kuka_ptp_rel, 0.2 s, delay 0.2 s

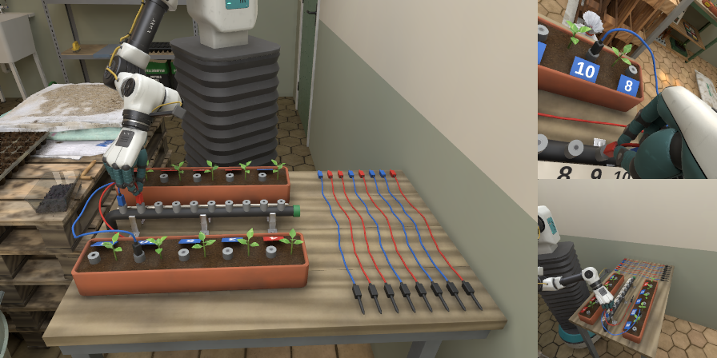R joints -1 37 100 5 -77 61, 417 -497 117, 1 -1 -100, 60 -80 1, 0, tips 16 39 123, 17 53 124, 6 44 71, -10 40 63, -21 39 57. Torso joints 439. Base. Camera 1155 -651 586, -69 49 -53, 58 82 1

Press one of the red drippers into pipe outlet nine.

PTP_REL {A1 -0.20, A2 -0.36, A3 -0.44, A4 -0.36, A5 0.59, A6 0.02}
SET_thumb({thumb_x 0.0, thumb_y -3.3, thumb_z 3.0})
SET_index({index_x -0.6, index_y 3.1, index_z 3.3})
SET_middle({middle_x 0.0, middle_y 0.1, middle_z -1.7})
SET_ring({ring_x 0.1, ring_y 0.0, ring_z -2.6})
SET_little({little_x -0.1, little_y 0.0, little_z -1.2})
